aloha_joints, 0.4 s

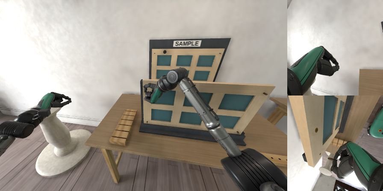R joints 62 5 -36 89 48 -85 165, 596 99 1102, 47 87 -15, 2 -18 -98, 0, tips 18 36 106, 19 53 108, 7 44 68, -10 42 60, -22 40 54. L joints -20 44 38 116 34 -18 44, 506 508 1064, 84 -9 -53, -51 -45 -73, 0, tips 15 -39 124, 17 -51 125, 7 -44 68, -10 -41 61, -21 -40 55. Torso joints 264. Base. Head 10 24. Camera 137 16 1343, 85 16 -50, 17 -98 -2
[-0.358, 0.772, 0.667, 2.028, 0.599, -0.322, 0.767, 0.00, 0.015, -0.039, 0.124, 0.017, -0.051, 0.125, 0.007, -0.044, 0.068, -0.010, -0.041, 0.061, -0.021, -0.040, 0.055, 1.084, 0.095, -0.624, 1.552, 0.844, -1.482, 2.885, 0.00, 0.018, 0.036, 0.106, 0.019, 0.053, 0.108, 0.007, 0.044, 0.068, -0.010, 0.042, 0.060, -0.022, 0.040, 0.054, 0.264, 0.000, 0.000, 0.000, 0.174, 0.420]

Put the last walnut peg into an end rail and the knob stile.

[-0.359, 0.772, 0.668, 2.028, 0.601, -0.321, 0.767, 0.00, 0.016, -0.042, 0.123, 0.017, -0.049, 0.124, 0.007, -0.044, 0.068, -0.010, -0.041, 0.061, -0.022, -0.040, 0.055, 1.121, 0.068, -0.610, 1.470, 0.847, -1.472, 2.877, 0.00, 0.018, 0.038, 0.105, 0.019, 0.051, 0.107, 0.007, 0.044, 0.068, -0.010, 0.042, 0.060, -0.021, 0.040, 0.054, 0.264, 0.000, 0.000, 0.000, 0.172, 0.421]
